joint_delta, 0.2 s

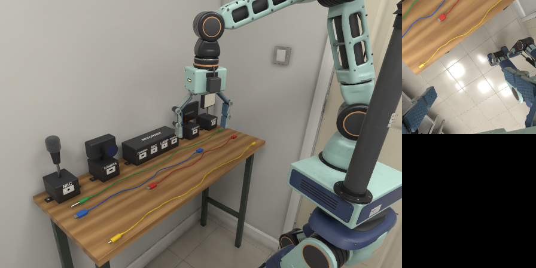R joints -32 16 38 101 -11 66 72, 234 400 313, 0 0 -100, 0 -100 0, 138. Torso joints 388. Base. Camera -350 770 622, 77 -48 -42, -51 -86 4

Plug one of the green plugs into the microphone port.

R499502500498499501501500 B519518532
